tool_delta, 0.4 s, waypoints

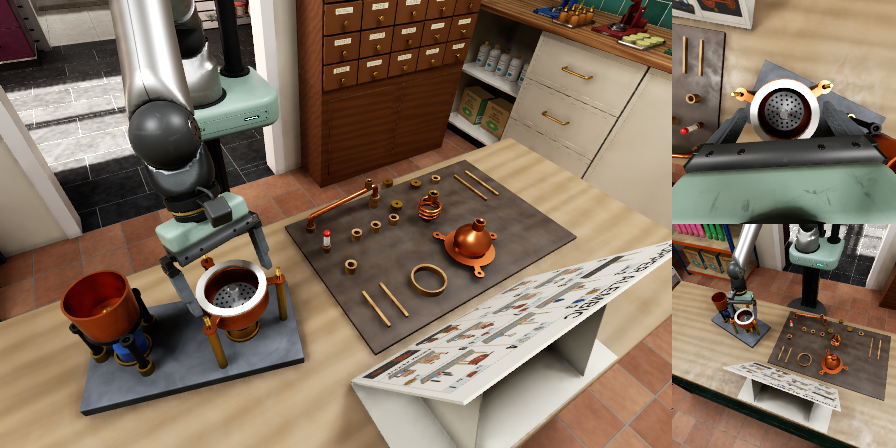R -137 444 335, 24 94 -24, -70 0 -71, 110. Base. Camera 588, 2 69 72, 100 -4 0

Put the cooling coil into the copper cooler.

R504500491500500500500
